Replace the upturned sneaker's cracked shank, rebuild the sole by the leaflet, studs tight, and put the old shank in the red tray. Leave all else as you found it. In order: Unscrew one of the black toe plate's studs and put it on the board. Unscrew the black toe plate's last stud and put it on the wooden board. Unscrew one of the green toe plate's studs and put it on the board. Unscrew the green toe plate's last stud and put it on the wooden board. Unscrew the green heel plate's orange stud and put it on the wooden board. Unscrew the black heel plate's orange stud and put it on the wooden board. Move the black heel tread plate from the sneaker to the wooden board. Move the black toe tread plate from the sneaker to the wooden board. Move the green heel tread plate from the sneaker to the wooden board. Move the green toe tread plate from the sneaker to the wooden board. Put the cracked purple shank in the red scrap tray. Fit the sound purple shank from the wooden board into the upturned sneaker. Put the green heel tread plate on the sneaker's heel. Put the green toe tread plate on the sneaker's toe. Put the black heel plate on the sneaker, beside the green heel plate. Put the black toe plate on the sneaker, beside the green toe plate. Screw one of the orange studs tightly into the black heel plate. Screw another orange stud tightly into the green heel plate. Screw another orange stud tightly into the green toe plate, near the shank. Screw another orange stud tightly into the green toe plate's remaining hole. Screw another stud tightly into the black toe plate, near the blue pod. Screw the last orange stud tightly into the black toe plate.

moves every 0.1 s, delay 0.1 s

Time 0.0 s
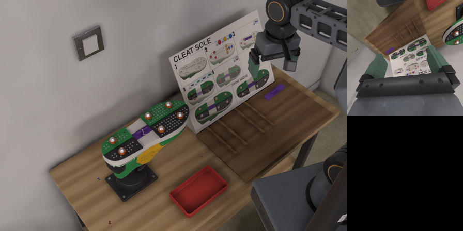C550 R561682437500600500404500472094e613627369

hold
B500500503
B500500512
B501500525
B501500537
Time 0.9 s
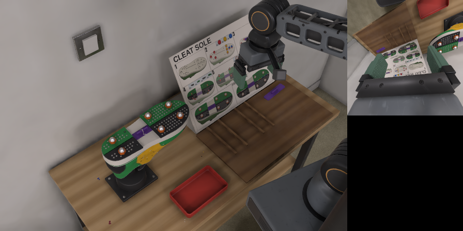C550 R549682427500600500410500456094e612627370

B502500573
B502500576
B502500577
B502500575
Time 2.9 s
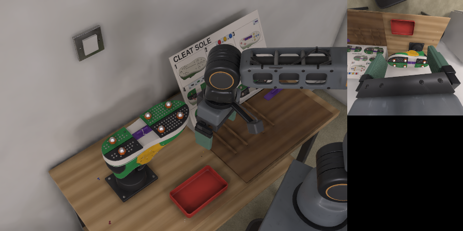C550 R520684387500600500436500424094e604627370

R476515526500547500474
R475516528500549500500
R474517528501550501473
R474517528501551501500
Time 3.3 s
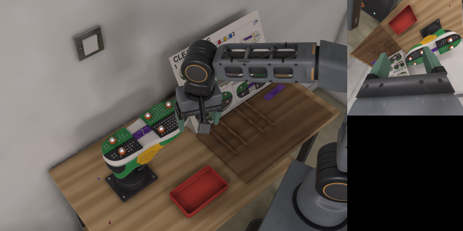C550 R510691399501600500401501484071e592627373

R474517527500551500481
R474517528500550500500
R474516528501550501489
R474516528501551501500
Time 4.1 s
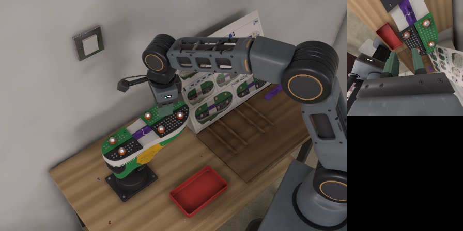C550 R489705422500600500474500597032e565636386

R497502503
hold
R500499500
R499502500
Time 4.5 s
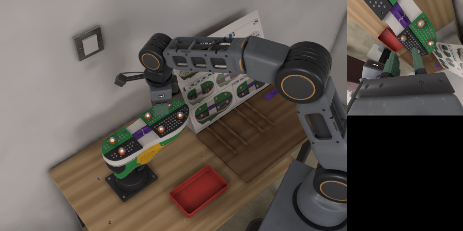C550 R487706424500600500485500599032e562638388

R500512499
R500524498
R500537497
R500544497
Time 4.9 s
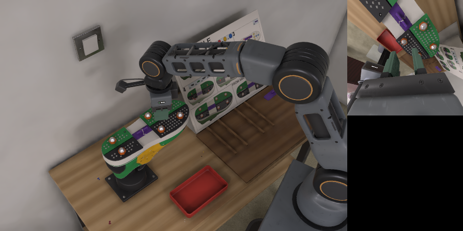C550 R487713423500600500484500599032e561638389

R500538499501500501500
R500528500
R500515500
hold
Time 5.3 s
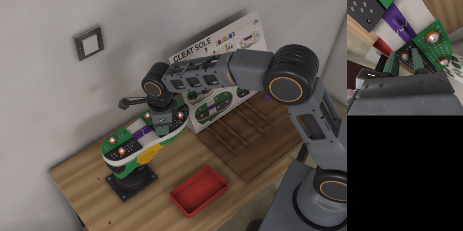C550 R487729422500600500484500599032e557641390

hold
R500499500500500500468
hold
hold
hold
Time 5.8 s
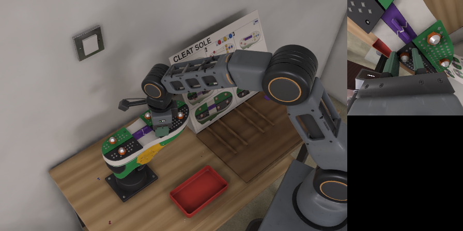C550 R487729422500600500484500599032e557642390

hold
hold
hold
hold
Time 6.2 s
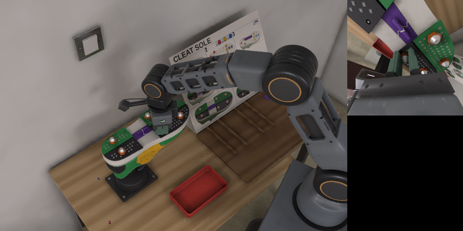C550 R487729422500600500484500599018e557642390

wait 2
R500500500500477500500
R500500500500454500500
R500500501500446500500
R500500501500446500500
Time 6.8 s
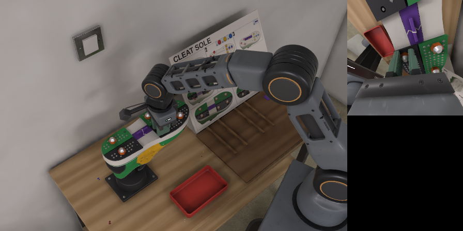C550 R487729422500600500443500582018e557642390

R500500501501447500500
R500500501501446500500
R499500501501446500500
R499500501501446500500
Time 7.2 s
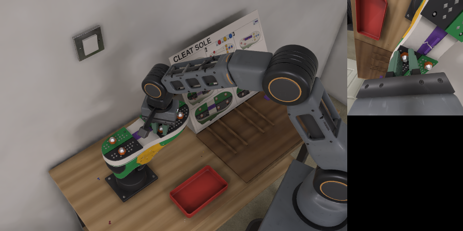C550 R487729422500600500401500513018e557642390

R499500501500446500500
R499500501500446500500
R499500501501446501500
R499500501500447501500
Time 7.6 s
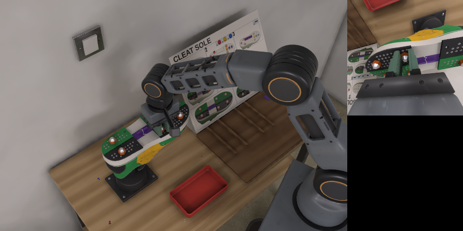C550 R487729422500600499424500436018e557642390

R499500501500447500500
R499500501500446500500
R499500501500446501500
R499500501500446501500
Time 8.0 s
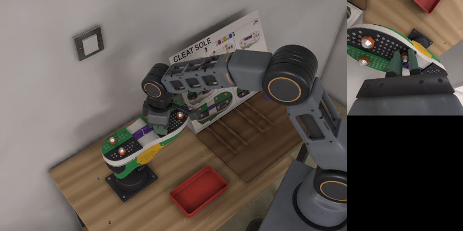C550 R488729422501600499496499400018e557642390

R499500500500446501500
R499500500500446501500
R499500500501446500500
R499500500501447500500
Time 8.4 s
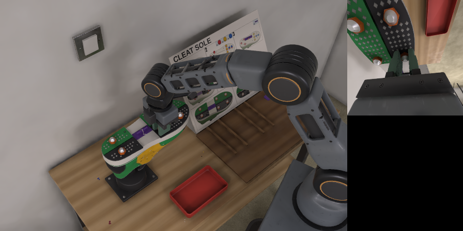C550 R488729422501600500571499429018e557642390

R499500500500447501500
R499500500500446501500
R499500500500446501500
R499500500500450500510
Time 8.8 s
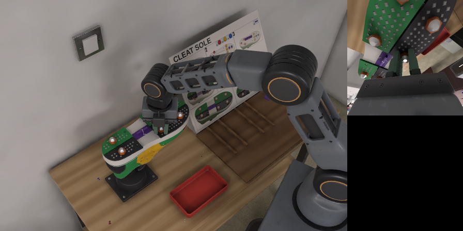C550 R487729422501600500600499505018e557642390

R499500500500469500509
hold
R500500500500499501500
R500500500
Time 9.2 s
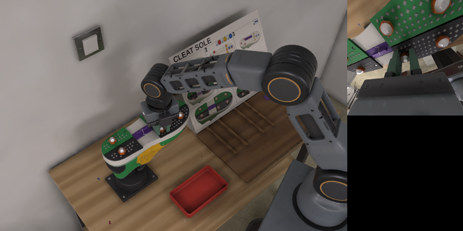C550 R487729422500600500591499541025e557642390

hold
R500500500500504500500
R500500500500524500500
R500500500500546500500
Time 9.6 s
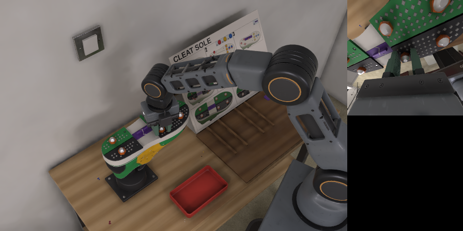C550 R487729422500600500594500534027e557642390

R500500500500556500500
R500500500500556500500
R500500500499556500500
R500500500499557500500
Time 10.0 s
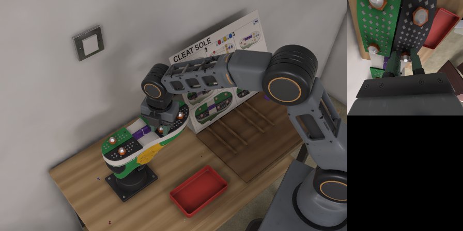C550 R487729422500600500588500453027e557642390

R500500500500557500500
R500500500500557500500
R500500500499557500500
R500500500499556500500
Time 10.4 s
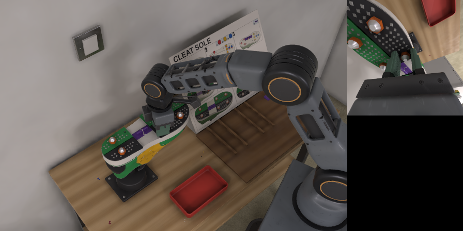C550 R487729422500600500521500402027e557642390

R500500500500556500500
R500500500500557500500
R500499500500557500500
R500500500500556500500
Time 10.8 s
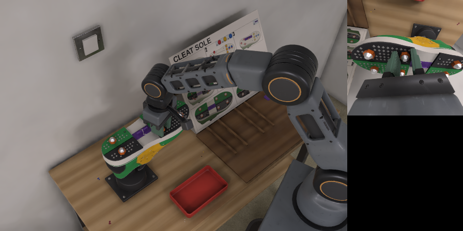C550 R487729422500600500438500421027e557642390

R500500500499556500500
R500500500499556500500
R500500500500557500500
R500500500500557500500
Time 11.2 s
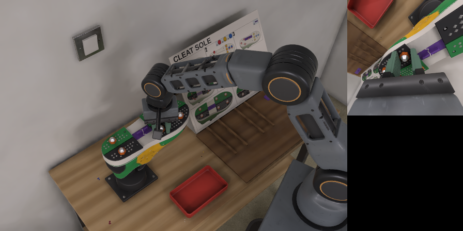C550 R487729422500600500400500496027e557642390

R500500500500557500500
R500500500500556500500
R500500500500556500500
R500500500500557500500
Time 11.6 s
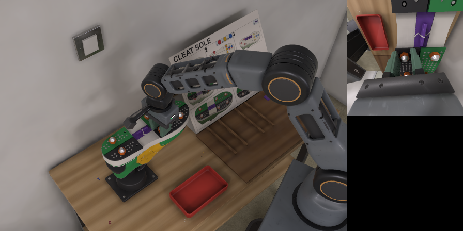C550 R487729422500600500433500574027e557642390

R500500500500557500500
R500500500500552500473
R500499500500532501500
hold
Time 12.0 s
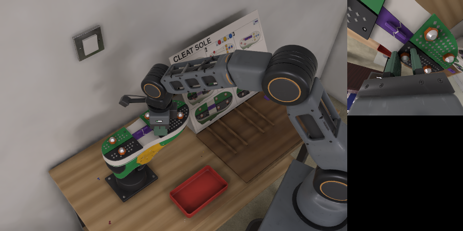C550 R487729422500600500506500600027e557642390

R500500500500501500500
hold
hold
R500500500500496500500
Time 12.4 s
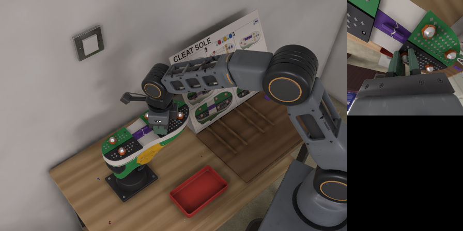C550 R487729422500600500510500600018e557641390

R500500500500476500500
R500500500500455500500
R500500500500445500500
R500500501500443500500
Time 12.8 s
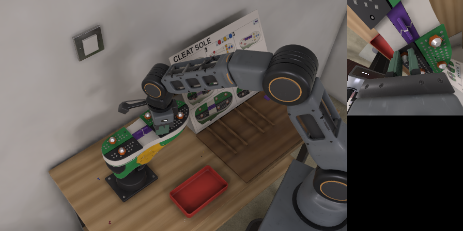C550 R487729422500600500464500593018e557641390

R500500501501444500500
R500500501501444500500
R500500501501443500500
R499500501501443500500
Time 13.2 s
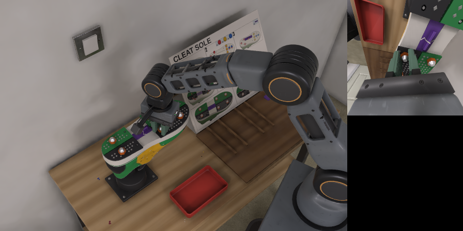C550 R487729422500600500405500532018e557641390

R499500501501444500500
R499500501500443501500
R499500501500443501500
R499500501500443501500
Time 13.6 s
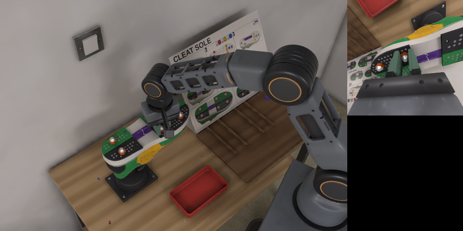C550 R487728422500600499415500448018e557642390

R499500501500444501500
R499500501501444501500
R499500501501443501500
R498500501500443500500
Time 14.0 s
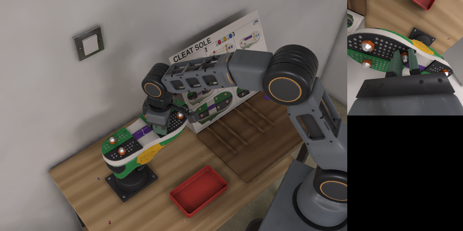C550 R488728422500600499485500401018e557642390

R498500500500444500500
R499500500500443501500
R499500500500443501500
R499500500501444501500
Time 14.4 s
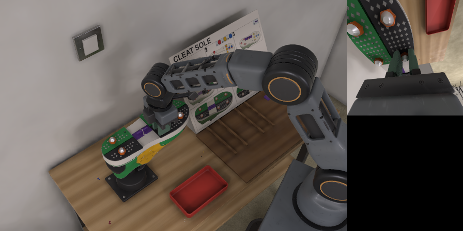C550 R488728422501600500566499425018e557642390

R499500499501444501500
R499500499500443500500
R499500499500443500500
R499500499500447501500
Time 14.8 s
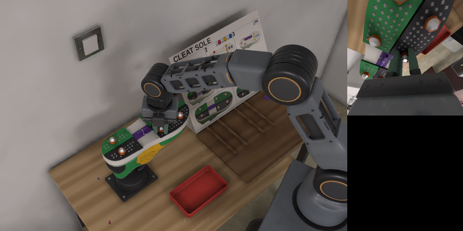C550 R487728422501600500600499502018e557642390

R499500499500467501500
hold
hold
hold
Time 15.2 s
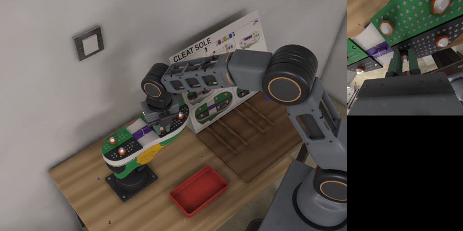C550 R487728422500600500591500541018e557642390

R500500500500500500510
R500500500500500500509
hold
hold
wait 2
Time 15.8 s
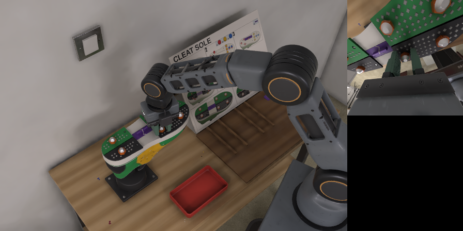C550 R487728422500600500591500542027e557642390

R500500500500514500500
R500500500500537500500
R500500500500552500500
R500500500500556500500
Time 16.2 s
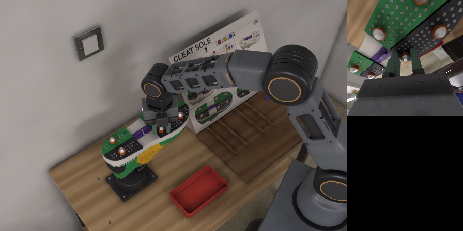C550 R487728422500600500600500506027e557642390

R500500500500556500500
R500500500500556500500
R500500500500557500500
R500500500500557500500
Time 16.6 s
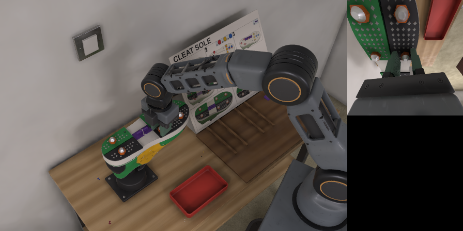C550 R487728422500600500569500427027e557642390

R501500500499556500500
R501500500499556500500
R500500500500557500500
R499500500500557500500
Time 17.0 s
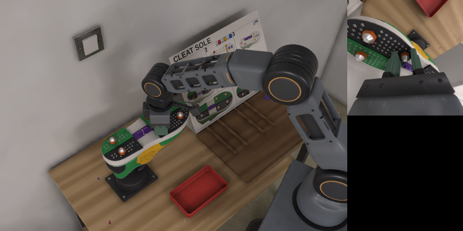C550 R487728422500600499488499401027e557642390

R500500500500556500500
R500500500500556500500
R500500500500557500500
R500500500500557500500
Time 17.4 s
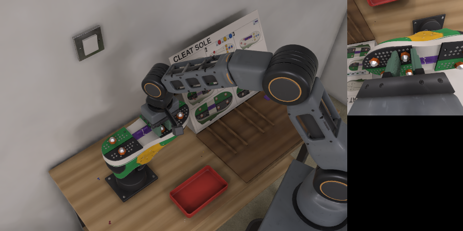C550 R487729422500600500417500445027e557642390

R500500500500557500500
R500500500500556501500
R500500500500556501500
R500499500499557500500
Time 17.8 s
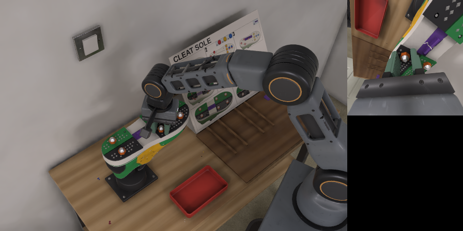C550 R487729422500600500404499529027e557641390

R500500500499556500500
R500500500500556500500
R500500500500557500500
R500500500500557500500
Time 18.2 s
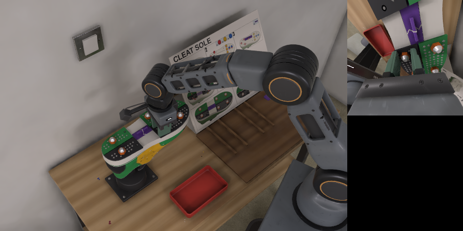C550 R487728422500600500460500592027e557641390

R500500500500543500473
R500500500500520500500
hold
hold
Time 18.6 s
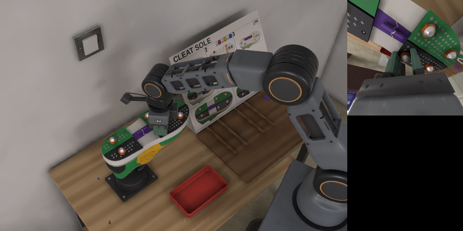C550 R487729422500600500510500599027e557641390

hold
hold
hold
hold
R500500500500487500500
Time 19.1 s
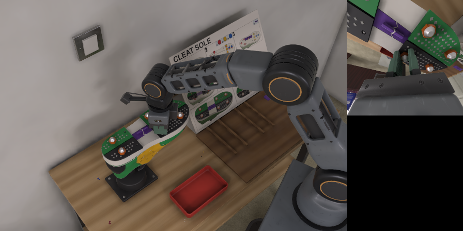C550 R487729422500600500510500600018e557641390

R500500500500464500500
R500500500500449500500
R500500500500444500500
R500500500500443500500
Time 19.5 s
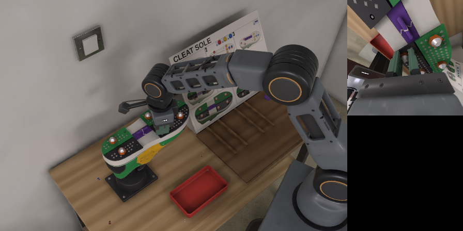C550 R487729422500600500464500593018e557641390

R500500500500443500500
R500500500501443500500
R500500500501444500500
R500500500500444500500
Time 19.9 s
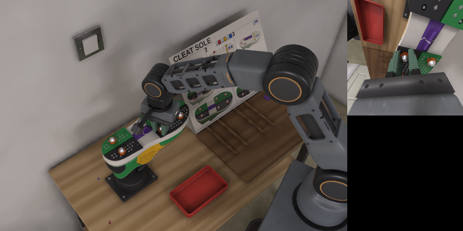C550 R487729422500600500405500532018e557641390

R500500500500443500500
R500500500500443500500
R500500500500443500500
R500500500501444500500
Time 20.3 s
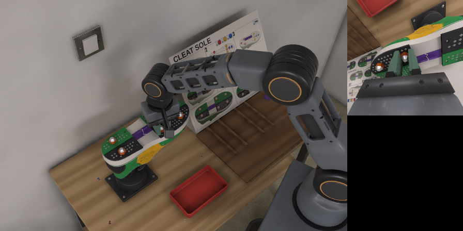C550 R487728422500600499415500448018e557641390

R500500500500443500500
R500500500500443500500
R500500500500444500500
R500500500500444500500
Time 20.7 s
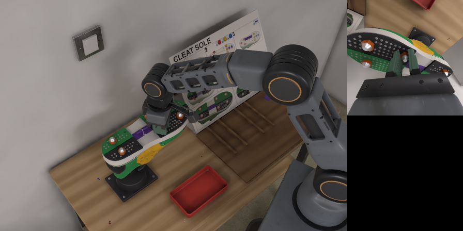C550 R487728422500600499485499401018e557642390

R500500500500443500500
R500500500500443500500
R500500500500443501500
R500500500500443501500
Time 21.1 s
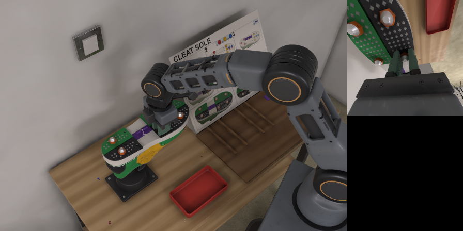C550 R487728422501600500566499425018e557642390

R500500500501444500500
R500500500501444500500
R500500500500443500500
R500500500500456500510
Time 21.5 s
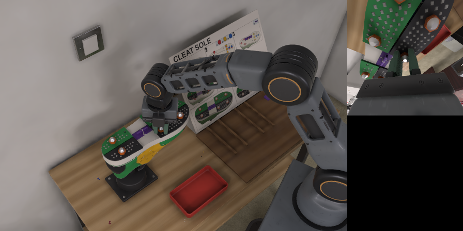C550 R487728422501600500600499502018e557642390

R500500500500479500509
hold
hold
hold
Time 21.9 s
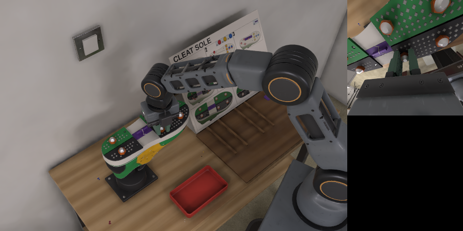C550 R487728422501600500591499542018e557642390

hold
R500500500500513500500
R500500500500537500500
R500500500500552500500
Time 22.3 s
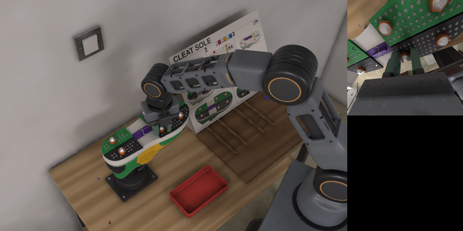C550 R487728422501600500594499534027e557642390

R500500500500556500500
R500499500500557500500
R500499500500557500500
R500500500500557500500
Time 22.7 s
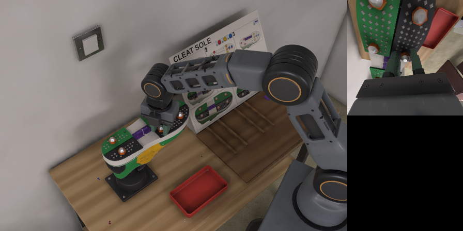C550 R487728422501600500588499453027e557642390

R500500500500556500500
R500500500500556500500
R500500500500556500500
R500500500500557500500
